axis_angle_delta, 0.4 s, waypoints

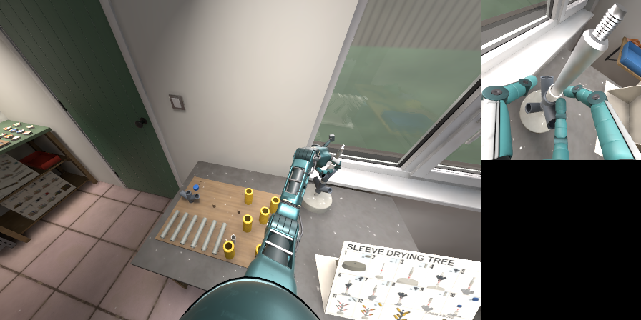R 670 -329 274, 16 -78 -61, -99 -10 -12, 37, tips 0 -52 153, 12 7 153, -12 7 152. Base. Head 8 43. Camera 112 12 791, 72 10 -68, 14 -99 0

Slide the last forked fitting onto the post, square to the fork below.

position: -0.2 1.5 1.0; rotation: 0.49 0.53 -0.69 0.3; thumb: 0.0 0.0 0.0; index: 0.0 0.1 0.0; middle: 0.0 0.0 0.0
base: 0.0 0.0 0.0
head: 0.8 0.3
